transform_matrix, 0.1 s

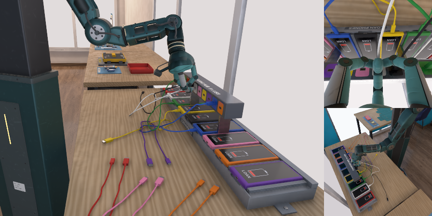R 202 -489 144, 24 -38 -90, 97 3 24, 18, tips 0 -12 137, 14 8 138, 20 -12 117. Base. Camera -692 -624 412, 90 25 -36, 28 -96 4
matrix: 0.062 0.970 0.235 0.202 0.926 0.033 -0.377 -0.489 -0.373 0.241 -0.896 0.144; gripper: 0.018; thumb: 0.000 -0.012 0.137; index: 0.014 0.008 0.138; middle: 0.020 -0.012 0.117
base: 0.000 0.000 0.000

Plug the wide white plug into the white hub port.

matrix: 0.065 0.968 0.242 0.208 0.919 0.037 -0.393 -0.498 -0.389 0.248 -0.887 0.148; gripper: 0.020; thumb: 0.000 0.012 0.115; index: -0.018 -0.010 0.103; middle: 0.020 -0.011 0.116
